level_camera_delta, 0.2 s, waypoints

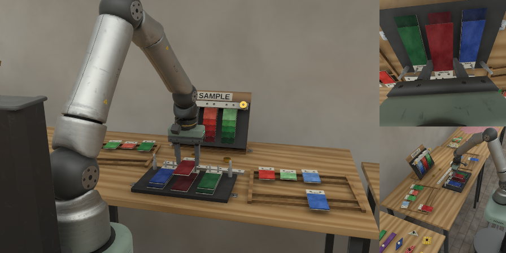R -11 461 1171, 3 100 8, -97 1 26, 51. Base. Camera 533, 0 28 96, 100 1 0

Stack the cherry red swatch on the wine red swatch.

R501506501500501501495 B500500500
